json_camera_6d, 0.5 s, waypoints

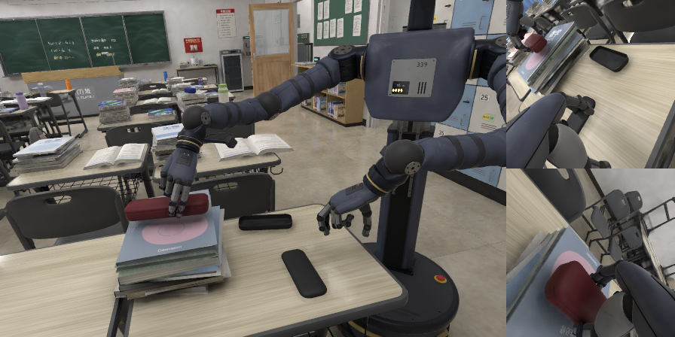R -186 90 757, -31 89 34, 6 37 -93, 53, tips 16 12 125, 24 80 126, 6 80 125, -9 41 58, -21 40 53. L 222 147 733, 8 92 39, 96 4 -29, 73, tips 15 -3 124, 24 -91 125, 6 -91 125, -10 -40 66, -21 -39 60. Camera 1267, -7 -92 -38
{"right": {"position": [-0.186, 0.090, 0.757], "rotation": [0.950, 0.266, 0.163, 0.056, 0.369, -0.928], "gripper": 0.053, "thumb": [0.016, 0.012, 0.125], "index": [0.024, 0.080, 0.126], "middle": [0.006, 0.080, 0.125], "ring": [-0.009, 0.041, 0.058], "little": [-0.021, 0.040, 0.053]}, "left": {"position": [0.222, 0.147, 0.733], "rotation": [0.282, -0.395, 0.874, 0.956, 0.038, -0.291], "gripper": 0.073, "thumb": [0.015, -0.003, 0.124], "index": [0.024, -0.091, 0.125], "middle": [0.006, -0.091, 0.125], "ring": [-0.010, -0.040, 0.066], "little": [-0.021, -0.039, 0.060]}}

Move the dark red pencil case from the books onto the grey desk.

{"right": {"position": [-0.174, 0.080, 0.755], "rotation": [0.948, 0.250, 0.198, 0.097, 0.367, -0.925], "gripper": 0.039, "thumb": [0.019, 0.060, 0.109], "index": [0.022, 0.054, 0.120], "middle": [0.005, 0.054, 0.117], "ring": [-0.010, 0.042, 0.056], "little": [-0.021, 0.041, 0.051]}, "left": {"position": [0.222, 0.147, 0.733], "rotation": [0.282, -0.395, 0.874, 0.956, 0.038, -0.291], "gripper": 0.073, "thumb": [0.015, -0.003, 0.124], "index": [0.024, -0.091, 0.125], "middle": [0.006, -0.091, 0.125], "ring": [-0.010, -0.040, 0.066], "little": [-0.021, -0.039, 0.060]}}
